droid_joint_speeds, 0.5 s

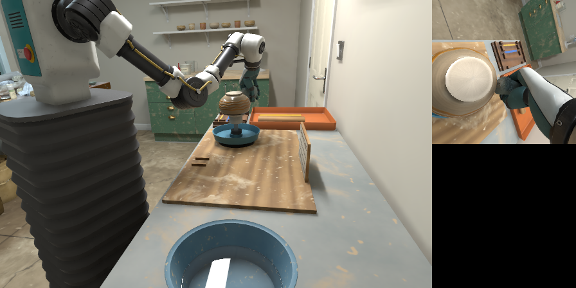R joints 38 19 86 34 -101 -60, 561 -329 171, 8 -29 -95, 51 84 -21, 0, tips 15 47 121, 23 58 125, 4 57 125, -12 53 121, -27 55 109. Torso joints 449. Base. Camera -406 -890 412, 73 58 -36, 60 -80 -5

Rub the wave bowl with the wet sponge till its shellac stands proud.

[-0.33, 0.22, 0.53, -0.10, 0.13, 0.52, 1.00, 0.000, 0.000, 0.000, 0.000, 0.000, 0.000, 0.000, 0.000, 0.000, 0.000, 0.000, 0.000, 0.000, 0.000, 0.000, 0.000, 0.000, 0.000, 0.000]
